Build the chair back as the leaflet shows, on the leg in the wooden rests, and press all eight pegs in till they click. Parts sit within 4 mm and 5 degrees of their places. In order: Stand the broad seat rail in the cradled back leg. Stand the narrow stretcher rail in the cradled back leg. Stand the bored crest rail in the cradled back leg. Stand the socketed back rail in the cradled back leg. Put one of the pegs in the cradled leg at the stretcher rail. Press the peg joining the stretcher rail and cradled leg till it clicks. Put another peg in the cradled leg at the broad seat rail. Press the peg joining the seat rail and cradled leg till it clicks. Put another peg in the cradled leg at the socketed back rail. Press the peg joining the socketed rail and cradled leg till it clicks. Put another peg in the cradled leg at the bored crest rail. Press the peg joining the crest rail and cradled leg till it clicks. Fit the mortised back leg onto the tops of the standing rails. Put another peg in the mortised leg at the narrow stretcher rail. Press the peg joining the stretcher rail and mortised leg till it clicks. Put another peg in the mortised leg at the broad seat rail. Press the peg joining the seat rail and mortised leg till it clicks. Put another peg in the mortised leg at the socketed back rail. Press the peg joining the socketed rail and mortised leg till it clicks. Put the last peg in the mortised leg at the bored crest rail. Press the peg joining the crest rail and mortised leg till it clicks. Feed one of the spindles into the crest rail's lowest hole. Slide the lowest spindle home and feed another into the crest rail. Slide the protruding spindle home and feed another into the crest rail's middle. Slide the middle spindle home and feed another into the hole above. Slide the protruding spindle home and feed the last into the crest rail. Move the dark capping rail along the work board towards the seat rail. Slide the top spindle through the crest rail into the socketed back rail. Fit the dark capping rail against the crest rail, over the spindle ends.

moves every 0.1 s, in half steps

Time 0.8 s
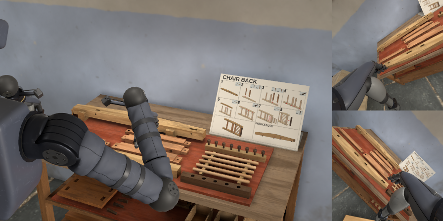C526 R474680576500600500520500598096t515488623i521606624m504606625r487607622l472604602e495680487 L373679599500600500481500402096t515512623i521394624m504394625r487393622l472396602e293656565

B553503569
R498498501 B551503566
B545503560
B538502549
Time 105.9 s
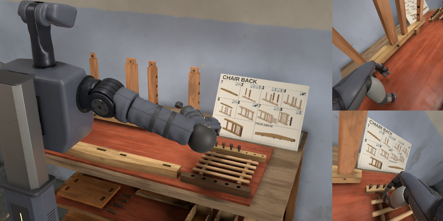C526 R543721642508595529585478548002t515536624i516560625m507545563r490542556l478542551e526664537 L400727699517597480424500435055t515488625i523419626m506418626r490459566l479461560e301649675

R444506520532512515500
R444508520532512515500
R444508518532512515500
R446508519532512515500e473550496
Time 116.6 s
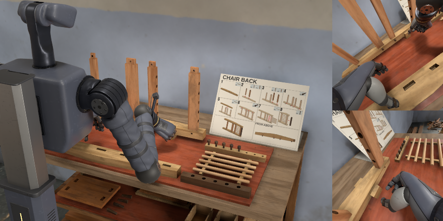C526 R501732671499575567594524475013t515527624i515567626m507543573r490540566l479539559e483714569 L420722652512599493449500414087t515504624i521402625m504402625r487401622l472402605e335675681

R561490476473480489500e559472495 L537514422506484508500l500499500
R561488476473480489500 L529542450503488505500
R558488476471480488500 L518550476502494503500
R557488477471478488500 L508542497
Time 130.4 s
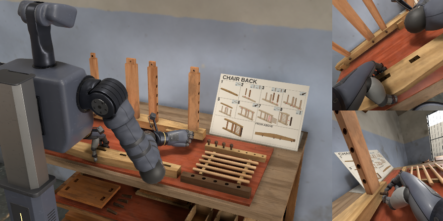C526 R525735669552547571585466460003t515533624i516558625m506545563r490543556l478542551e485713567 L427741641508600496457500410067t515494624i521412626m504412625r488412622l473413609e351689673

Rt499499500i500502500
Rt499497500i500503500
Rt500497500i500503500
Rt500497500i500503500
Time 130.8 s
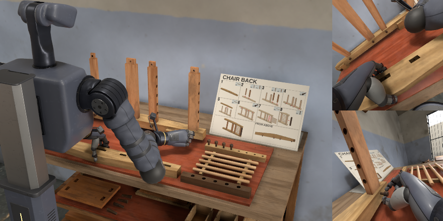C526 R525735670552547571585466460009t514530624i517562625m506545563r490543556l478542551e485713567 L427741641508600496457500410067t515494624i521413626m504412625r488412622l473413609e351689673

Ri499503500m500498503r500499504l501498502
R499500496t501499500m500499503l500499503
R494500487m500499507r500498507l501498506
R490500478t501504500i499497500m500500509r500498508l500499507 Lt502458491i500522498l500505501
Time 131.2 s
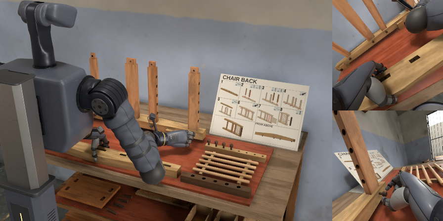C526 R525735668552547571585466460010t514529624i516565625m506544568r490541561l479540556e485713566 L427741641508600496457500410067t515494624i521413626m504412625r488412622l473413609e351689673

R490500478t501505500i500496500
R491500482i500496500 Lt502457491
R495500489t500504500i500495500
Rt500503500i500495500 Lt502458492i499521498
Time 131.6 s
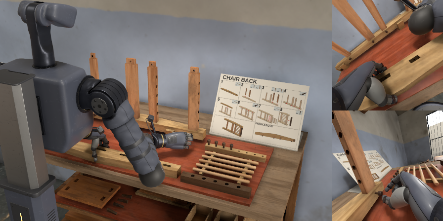C526 R523735664552547571585466460002t515535624i516560626m506544574r490540566l478539560e485714562 L427741641508600496457500410067t515494624i521413626m504412625r488412622l472413609e351689673

R500500500t500503500i501495500
Rt500504500i501495500 Lt502459492
Ri501495500 Lt502457491i500522498
R502498503t500504500i500495500 Lt502456490i500523498m500511499
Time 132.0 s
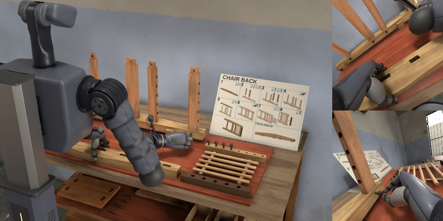C526 R523735664552547571585466460000t515539624i517554626m506544574r490540566l478539560e485714562 L427741641508600496457500410067t515494624i521413626m504412625r488412622l472413609e351689673

R504498507t500504500
R506498508t500504500
R504498509t500503499i501495498r500500499
R504498509t500506498i501492497m500500498r500500498l501500498
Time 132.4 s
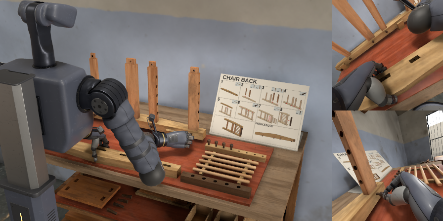C526 R524735666552547571585466460000t515540625i516552626m506544574r490540566l478539560e485714563 L427741641508600496457500409067t515494624i521413626m504412625r488412622l472413609e351689673

R504500509t501507497i502491497m500500497r500500497
R505500511t502512496i503487495r500500497l501500497
R506500516i502486495m500500497r500500497
R507500517m500500497r500500497l501500498 Lt502458491i499522498
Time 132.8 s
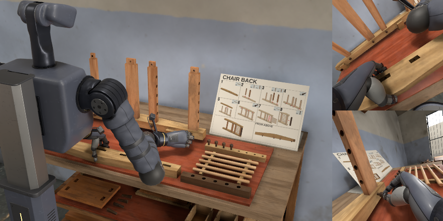C526 R525735667553547571585466459000t513540624i517551625m506544570r490540562l479539557e485714564 L427741641508600496457500410067t515494624i521412626m504412625r488412622l472413609e351689673

R508500519i501487495m500500497r500500497l500500498
R508500519m500500497r500500497l500500498 Lt502459492i499521498
R507500517m500500497l500500498
R507500517m500500497r500501497l500501498
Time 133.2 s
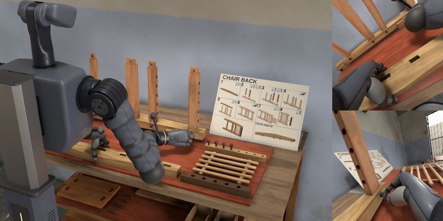C526 R526735669553547571585466460000t513540624i517550625m506544567r490540559l479540554e485714567 L427741641508600496457500410067t515494624i521412626m504412625r488412622l472413609e351689673

R507500517m500500497l500501498
R504500514m500500497l500501498
Rm500501498r500501498l500501498 Lt502457491i500522498
Rm500501498
Rr500501499l500501499 Lt502459492
Rr499502499
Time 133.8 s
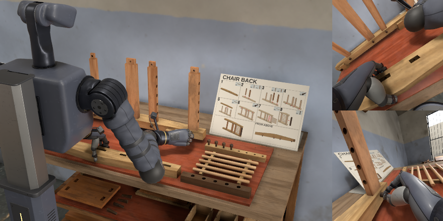C526 R526735670553547571585466460000t513540624i517550625m506545563r490541556l478542551e485713567 L427741641508600496457500410067t515494624i521412626m504412625r488412622l472413609e351689673

R501500504
R494500492 Lt502458491
R487500477 Lt502456490i499523497
R484500465i502490496e506498465
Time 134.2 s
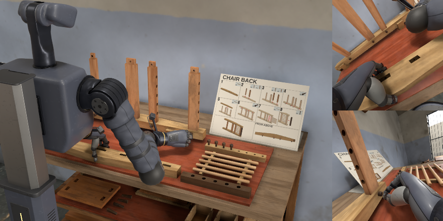C526 R524735667552547571585466460000t514540624i517550625m506545562r490543556l478542551e485714565 L427741641508600496457500410067t515494624i521413625m504412625r488412622l472413609e351689673

R487500466t502511496m500500501
R491500475t502512496i502489496 Lt502457491i499522498
R496500486t502512496 Lt502459492i500521498
hold
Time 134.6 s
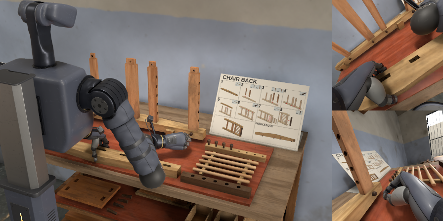C526 R523735662552547571585466460000t514541624i517550625m506545563r490543556l478542551e485713560 L427741641508600496457500410067t515494624i521413625m504412625r488412622l472413609e351689673

Rt502510497i501491497
Rt502505499i500497499m500500501r500500502l501499501
Rt501503499i500499500m500499504r500499502
Rt501501500i500504501m500499505l501499502
Rt500488502i500512503m500497514r500498506l500500503
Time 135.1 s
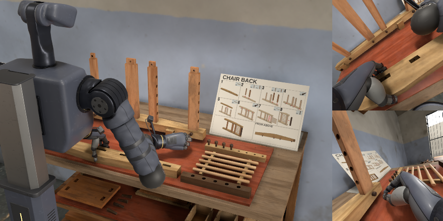C526 R523735662552547571585466460000t514540625i517553626m506544568r490542558l479541553e485713559 L427741641508600496457500410067t515494624i521413625m504412625r488412622l472413609e351689673

Rt500474503i500536503m499507538r500497530l503495516
Rt501454499i503546499m498544554r498526559l501504542
Ri504542496m498561545r495557558l496536553
Rt501472496i502523495m499548521r498568534l491567534
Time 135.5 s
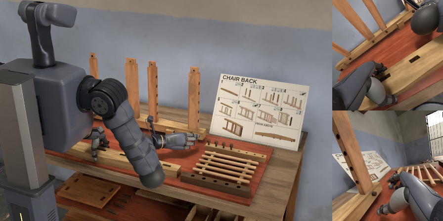C526 R523735662552547571585466460083t515497625i520601626m504588625r487575622l478556604e485713559 L427741641508600496457500410067t515494624i521413625m504412625r488412622l472413609e351689673

Rt500486497i502510497m499522503l494555511
Rt500494498m500511499r501516498l496532494
Rr500505498l499511495
Rr500502499
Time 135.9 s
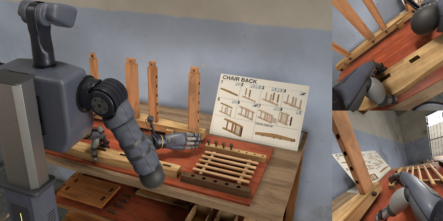C526 R523735662552547571585466460096t515488623i521606624m504605625r487605622l472603603e485713559 L427741641508600496457500410067t515494624i521413625m504412625r488412622l472413609e351689673

hold
R497498499t500510502i500492502m500495501r500496500l500497502 L500496500
R494486499500498507500t500518502i500483502m500487501r500488500l500491504 L500480500
R492474498498494516500i500484501m500488500r500488500l500491504 L500462500e508488509
R491460497497492524500t500512500i500489500m500489500r500488500l500493503 L503446501502500499500e514482514
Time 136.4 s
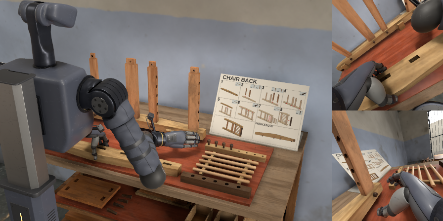C526 R522732662548550572588471462075t515503625i521591626m504595626r487596622l472596606e486713558 L426738641507600496458499409067t516494625i521413625m504412626r487412622l472414609e351688674

R488448496494492530500t500504500i500492500m500489500r500488500l501492503 L504436502504504499500t500458491i499522498r500505499e518480512
R483440497495490532500t500505500i500495500m500490500r500490500l501491503 L510432508513510501500e525474517
R482436498498486533500i500496500m500495500r500495500 L516432513518514502500e538464521
R481434496501482531500t500502500i500501500m500501500r500497500 L524428518524520503500e543456522
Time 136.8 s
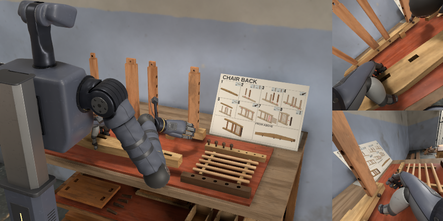C526 R518720662529562573595492470060t515509625i521584626m504584626r487585622l473587609e490711556 L428725643507600504452506412067t516494625i520413625m503413626r487413621l472414609e357683677

R481432496505480530500t500506500i500498500m500500499r500499500 L526424521528522506500e544448523
R481432496512476526500t500500499i500499500m500499500 L525424519528524506500t498458491m501510499r501505500e542442523
R479434494516474521500t500504500i500496500m500497500 L525426519529524504500e537438523
R481438493519474514500t500498500i501500500 L525426519529524504500e532436522
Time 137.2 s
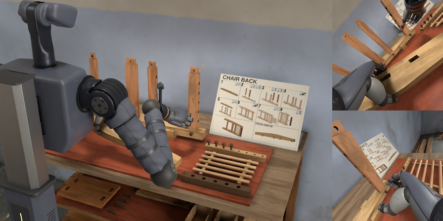C526 R512705661503559581598513487056t515512624i521582626m504584625r487584622l473586610e496707553 L434709649505597524437521425067t516494624i520413625m504413626r487413621l472414609e366671682

R482442495521474510500m500499500 L525426519529524504500e527436518
R482446495524474508500i500501500 L523428521529524504500e520434516
R484450494528474506500 L522430519529524504500e514434514
R485452496528474503500 L522430519529522504500e512430514
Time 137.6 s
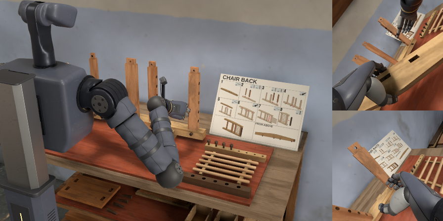C526 R508693661483543589598519509057t515511625i521583626m504583625r487584622l473586610e501702543 L440694654508590543423533445067t516494624i520413625m504413626r488413621l472414609e370657686

R485452496527474504500 L522430519529522504500t497458491i500521498m501510499l501504501e504430514
R485452496528474506500 L523432516528524503500e498434508
R483452497528476506500 L521434517527524504500e492434506
R483452497527476504500 L519436518529524504500e487436506
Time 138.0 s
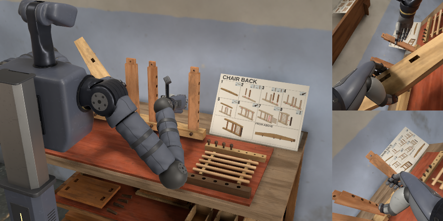C526 R504681660464523590593518532057t515511625i521583626m504583625r487584622l473586610e503696534 L445680659514579560414539467067t516495624i521413625m504413626r488413621l473414609e370642688

R484452498527476504500 L518438517529524504500e483438504
R486452497528476506500 L518440517529524504500t497458491l501503501e478440503
R486450497529474504500 L520440516528524503500e474444501
R484450498528474503500 L518444517528522503500e473448499
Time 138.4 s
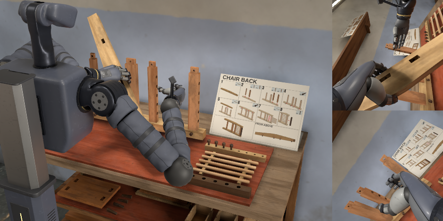C526 R500670660447503585584512552057t515511625i521583626m504583625r487584622l473586610e508689530 L450667664523565572409541493067t516495624i521413625m505413626r488413621l473413609e366629689

R483452499527476504500 L517446515528522503500e472452497
R483456499525478505500 L517450515528524506500t496458491l500502500e466458499
R487460499522480504500 L516452516528524506500e465464497
R490470499517484503500 L516454516528524503500e463464495
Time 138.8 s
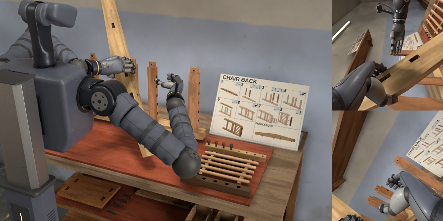C526 R496660660434487574574503567057t515511625i521583626m504583625r487584622l473586610e515681530 L455656668534550580408536518067t515495624i521413625m505413626r488413622l473413609e359620688

R492480498511490502500 L517458515528524503500e465468494
R496488498 L517462515529524504500l500504501e465474494
R496494498502498499500 L514466514529524504500e467476493
R483496504 L514472514528524503500e468480495
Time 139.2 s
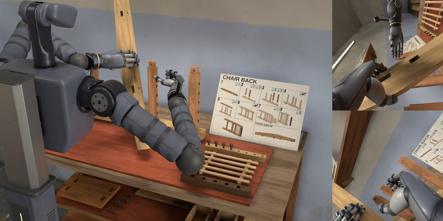C526 R495657660430482569571500571057t515511625i521583626m504583625r487584622l473586610e517679531 L459648672548533581413526541067t515495624i521413625m505413626r488413622l473413609e351614687

R469494511 L516476516528524503500
R453490517 L514480514528524506500
R444488518 L513480516528522506500
R449486517 L513482516527522504500
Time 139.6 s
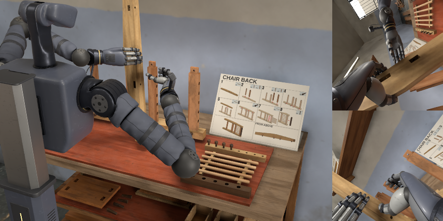C526 R486655663430483569570500571057t515511625i521583626m504583625r487584622l473586610e513688537 L464644675561518577421511560067t515495624i521413625m505413626r488413622l473413609e346611686

R459488518 L512482514524520503500
R471492517 L508486509518514502500
R480496513 L505490504510510501500
R487498506 L503492501504506499500
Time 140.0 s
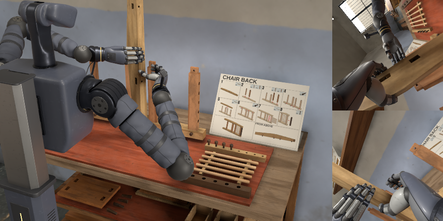C526 R479653667430483569570500571057t515511625i521583626m504583625r487584622l473586610e509695545 L466641678570509571429500570067t515495624i521413625m505413626r488413621l473413609e343611686

hold
hold
hold
hold
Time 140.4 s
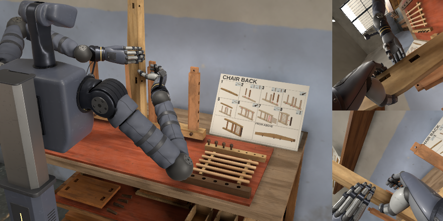C526 R479653668430483569570500571057t515511625i521583626m504583625r487584622l473586610e509696546 L467641678571509570429500571067t515495624i521413625m505413626r488413622l473413609e343612686

R499498498
R498498497 L498494497
hold
L498494497
hold
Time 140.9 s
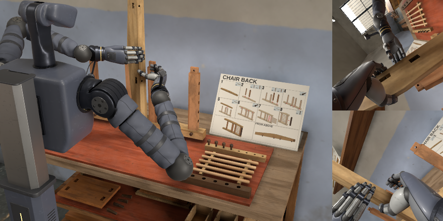C526 R479653667430483569570500571057t515511625i521583626m504583625r487584622l473586610e509696546 L467641677571509570429500571067t515495624i521413625m505413626r488413622l473413609e343612686

R499498498
R497498499
R488496508497500499500
R479494516494502499500
R476492521496502501500
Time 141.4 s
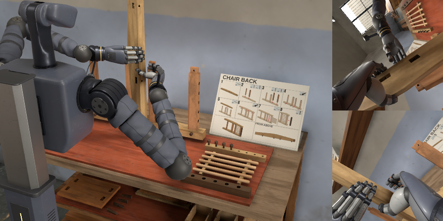C526 R476652670431484570571502570057t515511625i521583626m504583625r487584622l473586610e508697549 L467641677571509570429500571067t515495624i521413625m505413626r488413622l473413609e343612686

R476494521
R477494520
R478494517
R479494516
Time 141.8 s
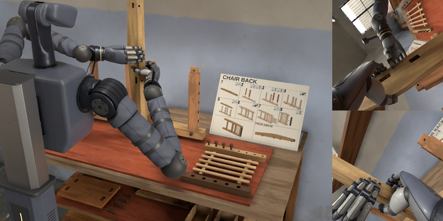C526 R471651675431485570571502570057t515511625i521583626m504583625r487584622l473586610e504702557 L467641678571509570429500571067t515495624i521413625m505413626r488413622l473413609e343611686

R483494514e495504525
R488496508e501498512
Re499500503
hold
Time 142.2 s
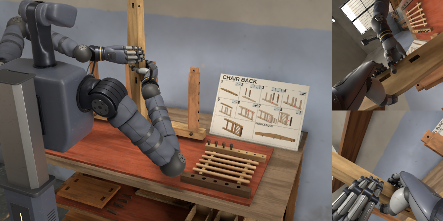C526 R469651677431485570571502570057t515511625i521583626m504583625r487584622l473586610e503702561 L466641678571509570429500571067t515495624i521413625m505413626r488413622l473413609e343611686

Rt500504500i500496500m500496500r500496500l500497500
Rt500512500i500488500m500488500r500488500l500490500
R499500498i500488500m500488500r500488500l500490499
Rt500511500i500487500m500488500r500488500l500491499
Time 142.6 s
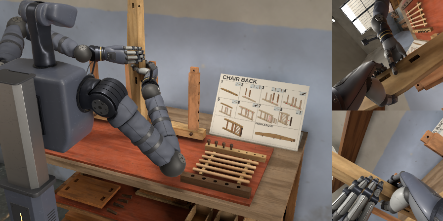C526 R470651677431485570571502570036t515521625i521572626m504572626r487573622l473576609e503702561 L466641678571509570429500571067t515495624i521413625m505413626r488413622l473413609e343611686

Rt500510500i500494500m500495500r500495500l500490500
Rt500506499i500496499m500498499r500494500
Rt502523493i500488496m500495497r500497499
Rt504537485i499480493m500490496r500495498
Rt504542481i499478492m500489496r501494498l500497499
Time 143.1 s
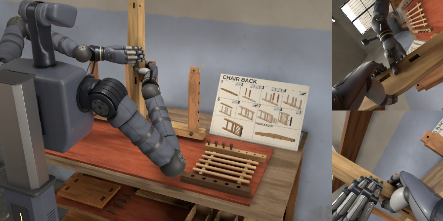C526 R470651677431485570571502570032t516523624i521569625m504570625r487569622l473568610e503702561 L466641677571509570429500571067t515495624i521413625m505413626r488413622l473413609e343611686

Rt504543481i499476492m500487496r501495499
hold
Rt504542482
Rt504541482m501488496
Rt503538484i500478493m501489497 L498498497t497468495i500515499m500507499r500504500l501502500
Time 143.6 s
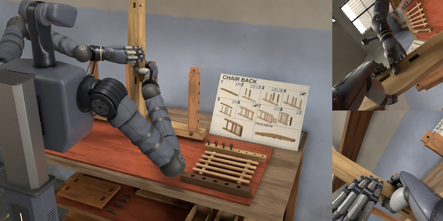C526 R470651677431484570571502570031t516523624i521569625m504569625r488569622l472568609e503702561 L467641678571509570429500571067t515495624i521413625m505413626r488413622l473413609e343611686

Rt503537486i500479494 Lt499489500i500505500m500503500r500501500l500501500
Rt502535486i499480494m501490497 Lt500501500i500499500m500499500r500499500l500499500
Rt502534487 Lt500502500i499498500m500498500r500498500l500498500
Rt502533488i499481494m500491497r500496499l501498500 Lt499503500i499497500m500496500r500496500l500496500
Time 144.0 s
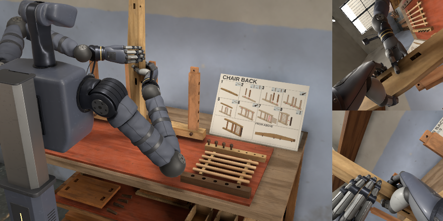C526 R470652677431485571571502570031t515523624i520569625m504569625r488569622l472568609e503702560 L467640678571508570429500571072t516498624i521411625m505411626r488411622l473411609e343611686

Rt503532488 Lt499503500i500496500m500495500r500495500l500496499
Rt503532489 Lt499511499i500489500m500489500r500489500l499491497
Ri501482495 Li500489500m499489500r500490500l499490496
Rt503533488i500481494 Lt500507500i500494500m499494500
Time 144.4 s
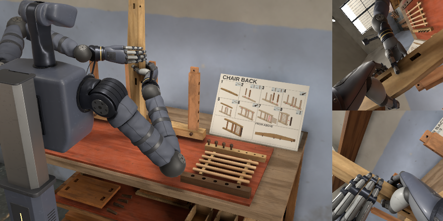C526 R470652677431485571571502570031t514523624i521569626m503569625r487569622l473568609e503702560 L466641677571509570429500571093t515508624i521399625m505399626r488400622l472401605e343612686

Lt500501501
L495500496i500501500
Rt504534488 L482498483
L465494468t500496500i500504500m500503500r499504500l500503502
